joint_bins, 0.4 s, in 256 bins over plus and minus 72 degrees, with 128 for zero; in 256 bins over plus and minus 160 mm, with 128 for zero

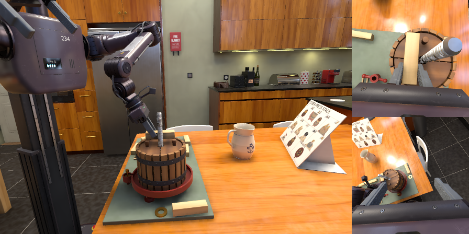R joints 5 113 34 131 -63 25 -32, 441 -225 1352, 55 29 -78, 20 -96 -21, 110. L joints 102 16 -122 111 -74 -24 32, 466 106 1013, 43 22 -88, 45 -89 0, 31. Torso joints 865. Base. Camera 854 -511 1265, -41 88 -25, 91 41 -3

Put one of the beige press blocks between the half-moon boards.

128 128 128 128 128 128 128 255 123 126 126 123 131 125 126 107 128 128 128 128
